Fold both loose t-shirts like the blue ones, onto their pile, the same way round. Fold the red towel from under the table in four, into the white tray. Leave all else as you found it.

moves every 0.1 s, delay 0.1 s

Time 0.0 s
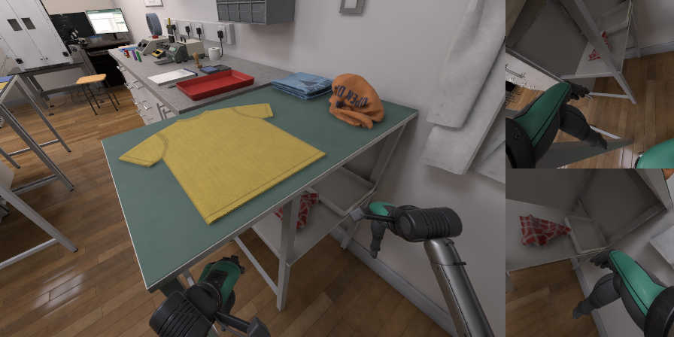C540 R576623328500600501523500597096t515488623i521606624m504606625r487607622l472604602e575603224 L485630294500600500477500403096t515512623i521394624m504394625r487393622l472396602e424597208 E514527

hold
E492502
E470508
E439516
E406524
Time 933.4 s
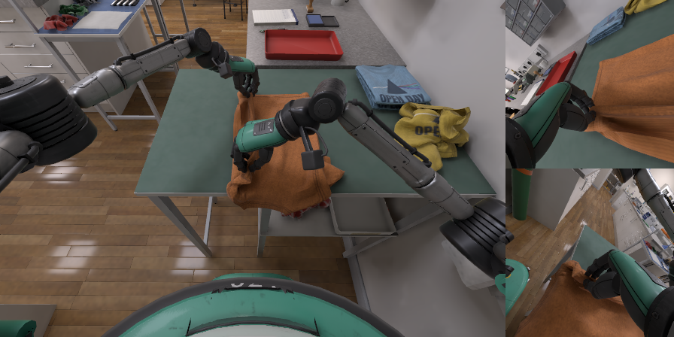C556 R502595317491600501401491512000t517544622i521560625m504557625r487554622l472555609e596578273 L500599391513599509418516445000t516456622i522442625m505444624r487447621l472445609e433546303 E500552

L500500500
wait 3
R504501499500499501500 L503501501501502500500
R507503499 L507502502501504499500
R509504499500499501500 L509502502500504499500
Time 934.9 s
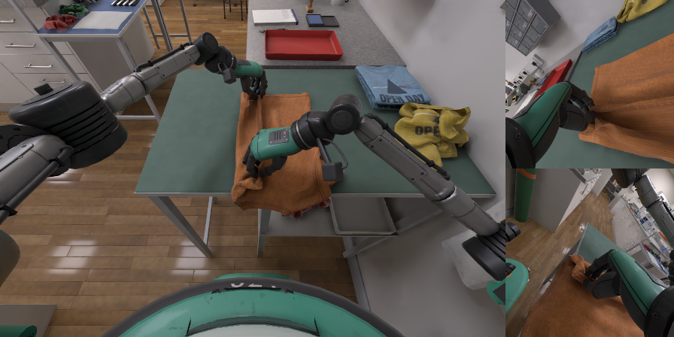C556 R509600316486599502401486510000t517544622i521560625m504557625r487554622l472555609e602579266 L506603392519598509414521454000t516456622i522442625m505444624r487447621l472445609e442549303 E500552

hold
hold
hold
R502499500t500511495i500489496m500496498 L503499501500501500500i499509497m500503499r500499500
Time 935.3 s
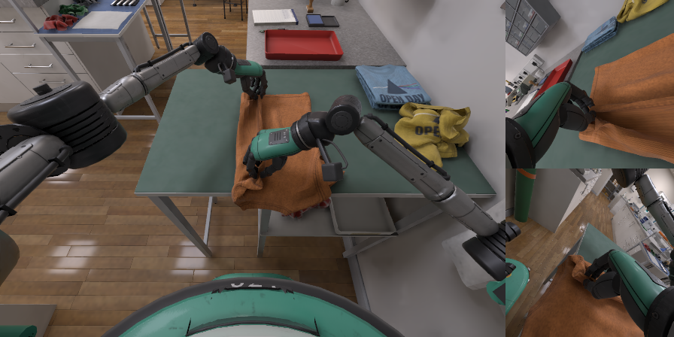C556 R509600316487599502401487510000t517544622i521560625m504557625r487554622l472555609e602579266 L506603393518598510414521453000t516456622i522442625m505444624r487447621l472445609e443549303 E500552

R505497500t500504498i500492498m500498499r500502500l500503500 L505498502t500497499i499505499m500501500r500497500l500497500
R506494501t499490501i500502499m500506500r500510500l499509500 L507495503t499511502i499495500m499493501r500489500l500491500
R506492502500501501500t498490502i500501500m500503501r500507499l500506500 L508492502i500497500m500496501r500492500l500493500
R505488506500506502500t498485502i500508500m500509501r500507499l500509500 L505489499501498499500t499516502i500491500m500491500r500491500l500491500
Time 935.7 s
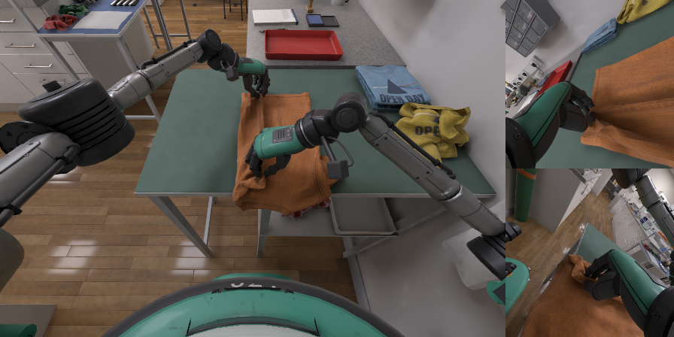C556 R511598316486599502401486510005t516539623i521559625m504560625r487559622l472561609e603578266 L508601394519598509414521454005t516461623i521441625m504441625r487441621l472439609e446548304 E500552

R504485509500511502500t499484501i500512500m500511500r500509500l501511500 L502487497501497499500t499516501i500488500m500488500r500490500l501488500
R503483510501513503500t500487500i500511500m500512500r500510500l500512500 L500487496501497499500i500489500m500488500r500490500l500489500
R504483511501514503500m500507500r500510500l500509500 L500486495501497499500t500507500r500492500l500492500e482494499
R505484511501514503500 L501486495501497498500e483492499
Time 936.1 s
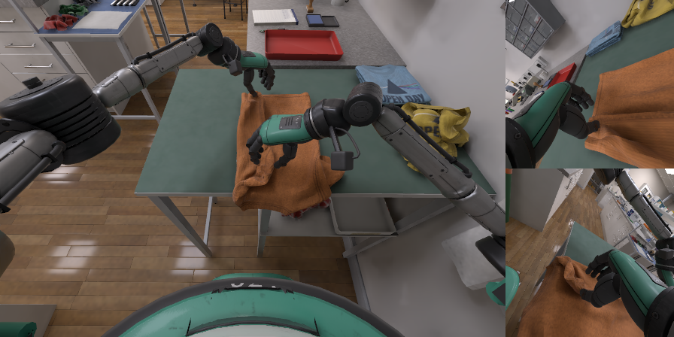C556 R513592320483598505405482526035t515522624i521572625m504572625r487570621l472573610e605577265 L509596392519597512416523451035t514478624i521428625m504428625r487429621l472426609e441547304 E500552

R506485513501513503500 L500486495500497498500
R513490522501511502500 L492487491500499498500
R520494532501509501500 L485487488501500498500
R523496537501508501500 L482489486501501498500
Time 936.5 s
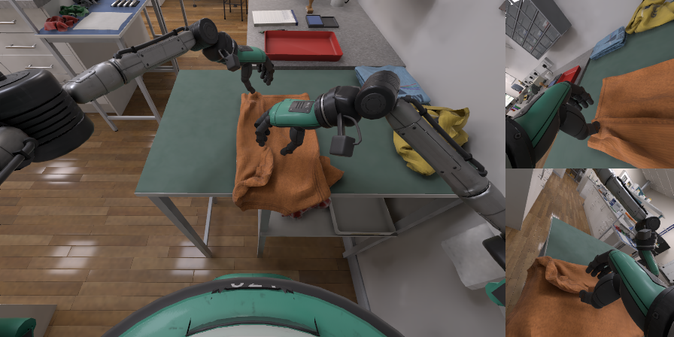C556 R518587331481598510413478544038t515520624i521573625m504573625r487574621l472576610e607575265 L506589389522597514418526449038t515479624i521427625m504426625r487426621l472424609e429544302 E500552

R524497537501508501500 L482489485501501498500
R525497537501508500500 L482488484501501498500
R524497537501508500500 L482488485501501498500
R524497537501508501500 L482488486501501498500
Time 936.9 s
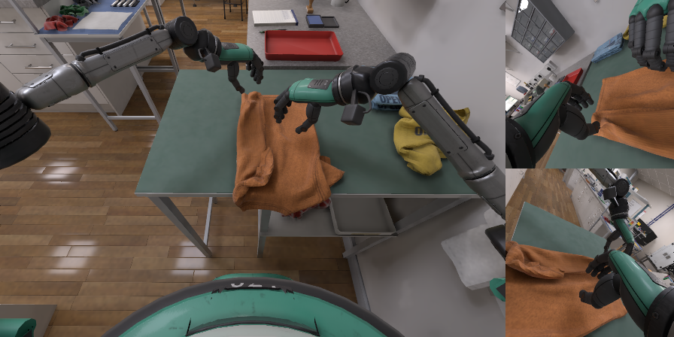C556 R528585346481597512418477553038t515520624i521573625m504573625r487574621l472576610e607573267 L500585383525596515418529451038t515479624i521427625m504426625r487426621l472424609e419544299 E500552

R524497538501508501500 L482488485500501498500
R524497537501509501500 L482489485500501498500
R524497537501509500500 L482489486501501498500e478495487
R524497537501508500500 L482488485501501498500
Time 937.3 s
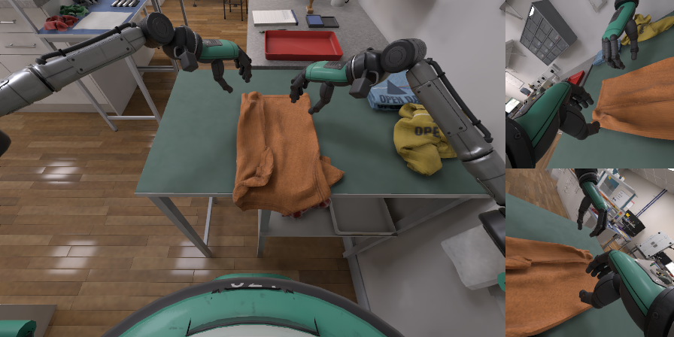C556 R538584362481597516426475563038t515520624i521573625m504573625r487574621l472576610e605572271 L492580377528595517419532452038t515479624i521427625m504426625r487426621l472424609e409543293 E500552

R522497534501507501500 L483489486501501498500
R514498521501505500500 L490493492
L497498497
hold
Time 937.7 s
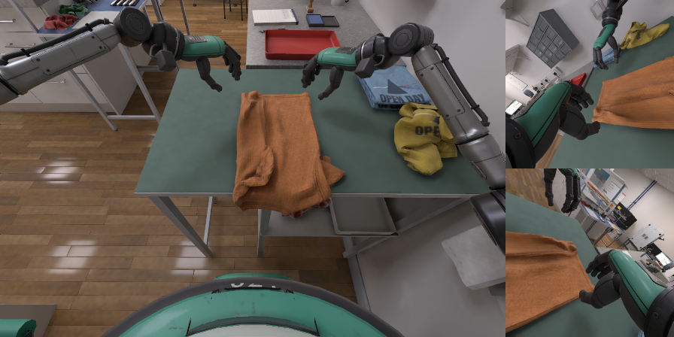C556 R546583374482597518432475568038t515520624i521573625m504573625r487574621l472576610e602569277 L486576372530594518419535453038t515480624i521427625m504426625r487426621l472424609e401541288 E500552

R500500499501500500500
hold
R500500501r500499500l500499500 L500500497499501500500t500497500i500502500m500503500r500502500l501503500
R501503506499498498500t500505500i500498500m500498500 L501503480499505502500t500495500i500504500m500505500r500505500l501505500
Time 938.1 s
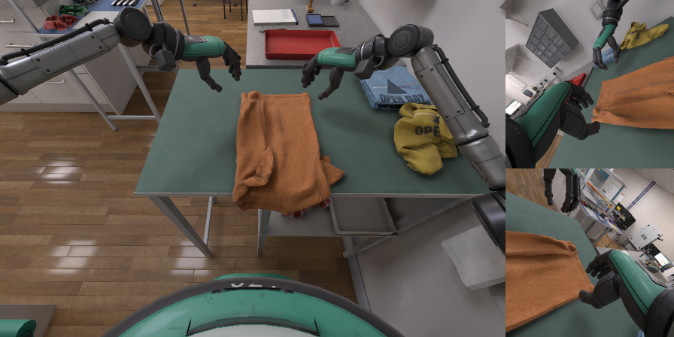C556 R546583374482597518432474568038t515520624i521573625m504573625r487574621l472576610e602569277 L486576372530594517419535453038t515479624i521427625m504426625r487426621l472424609e401541288 E500552

R502507511497495497500t500501500i500499500m500499500 L503505461499509503500t500495500l500505500
R502508513496494496500t500504500i500498500m500498500 L504507452498511504500t500496500i500504500m500505500r500505500l500504500
R502509513496495496500t500499500i500501500m500501500 L504507450498512504500t500499500i500500501m499500500e486496486
R503509513497495496500m500501500 L504507450498512504500t501493499i500503500m500502500
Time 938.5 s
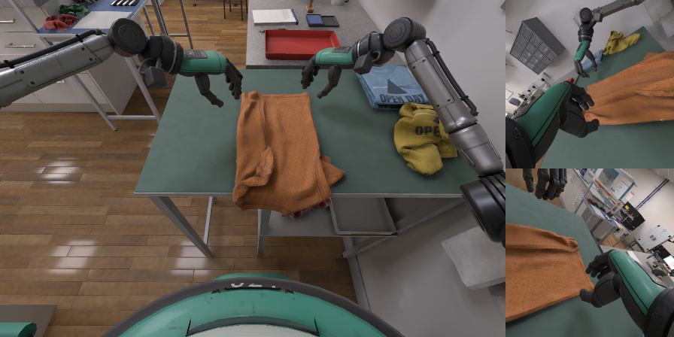C556 R547586379485598513426481564033t515523624i521571625m504571625r487573621l472575610e599567282 L488578355527595512412530464027t515474624i521432625m504432625r487432621l472430609e396542283 E500552

R503509513497495496500 L504507452498512505500t500497500i500504500m500503500r500502500l500503500
R502509512497496496500 L507510461498511507500t500497499i500503499m500502499
R502510512498497496500 L510514470497510510500t500493498i500505499m500503499
R502511512498498497500 L512516474497510511500t500500501i500501500m500501500
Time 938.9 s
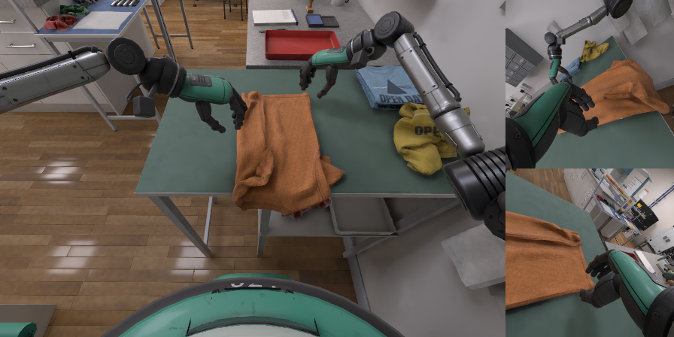C556 R548591384490599507421488560036t515522624i521572625m504573625r487573621l472575610e593564289 L490583337520598506405520478020t515470623i521435625m504435625r487435621l472433609e392541278 E500552

R502511511498498497500 L513515475498511511500t500496499i500503499m500501500
R502511510498498497500 L512515475499510510500t501492498i500505499m500503500e511497512
R502510509498498497500 L511514476499509510500t500503501i500499501m500500501
R501506505 L506508485499506506500
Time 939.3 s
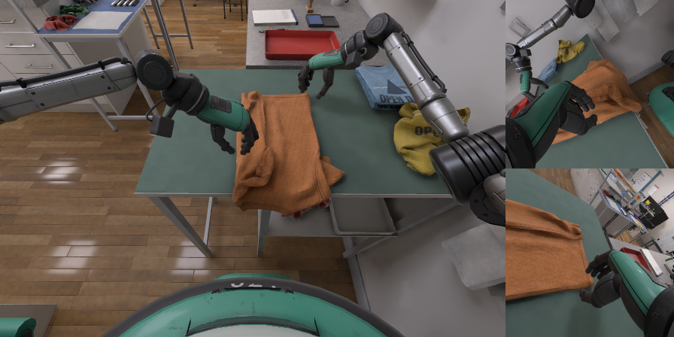C556 R549596389494600503419494558036t515522624i521572625m504573625r487573621l472575610e587560293 L495590325504600501400504493010t516463622i521440624m504437625r487435621l472433609e396540283 E500552

L502502494
hold
R500499500
L500500500
hold
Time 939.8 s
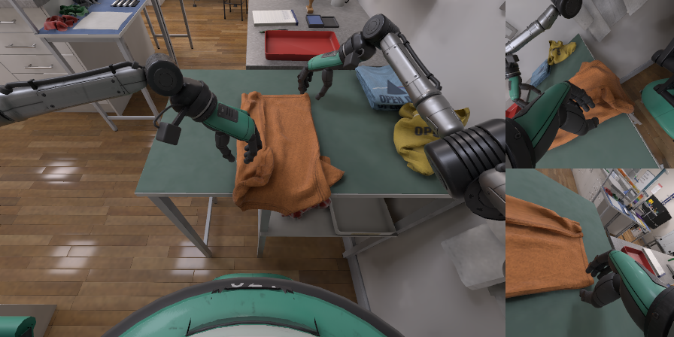C556 R549597390496600503418495557036t515522624i521572625m504573625r487573621l472575610e585559295 L496592323501600500400501497020t515470625i521436626m504436626r487435621l472433609e398540285 E500552

hold
L503507499500500505500
L506515499500500510500
L508519499500500512500
L508518499500500511500
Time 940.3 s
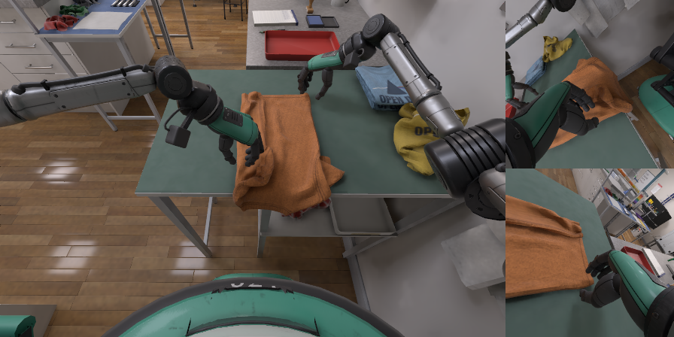C556 R549597390496600503418495557036t515522624i521572625m504573625r487573621l472575610e585559295 L497595322493600500400493497020t515471625i521436626m504436626r487435621l472433609e401540288 E500552

L506515499500500506500
L504512500500500502500
L505507499
L508502499
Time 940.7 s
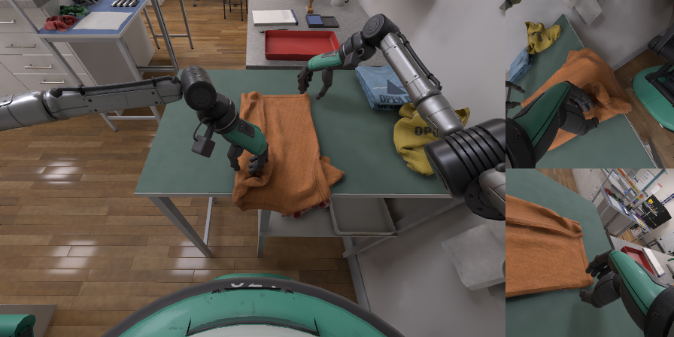C556 R549597390496600503418495557036t515522624i521572625m504573625r487573621l472575610e585559295 L499602322483599499402483497020t515471625i521436626m504436626r487435621l472433609e407542292 E500552

L511500499
L511500499
L511499499
L511499499e508497506
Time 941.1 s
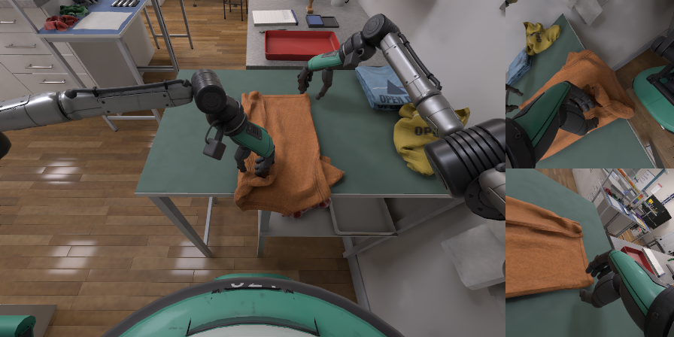C556 R549597390496600503418495557036t515522624i521572625m504573625r487573621l472575610e585559295 L503603322483599499402483497020t515471625i521436626m504436626r487435621l472433609e410542294 E500552

L510499500
L510500500
L510500499
L511500498
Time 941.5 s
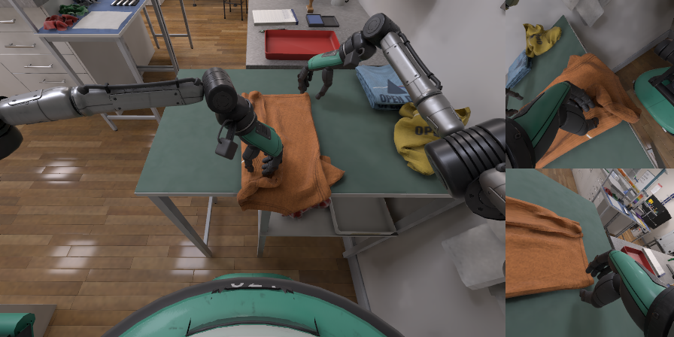C556 R549597390496600503418495557036t515522624i521572625m504573625r487573621l472575610e585559295 L508602322483599499402483497020t515471625i521436626m504436626r487435621l472433609e415542297 E500552

L511500499
L511500499
L510500499
L510500499
